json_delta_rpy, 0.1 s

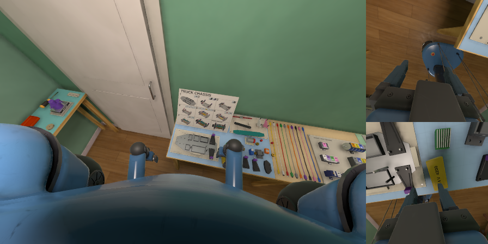R 330 -234 891, 0 1 -100, -8 -100 -1, 55. L 255 250 904, 0 0 -100, 0 -100 0, 94. Base. Camera 96 7 1727, 49 5 -87, 11 -99 0

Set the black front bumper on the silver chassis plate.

{"right": {"position": {"x": -1.8, "y": -26.1, "z": 0.0}, "rotation": {"roll": -0.1, "pitch": 0.0, "yaw": 0.2}}}
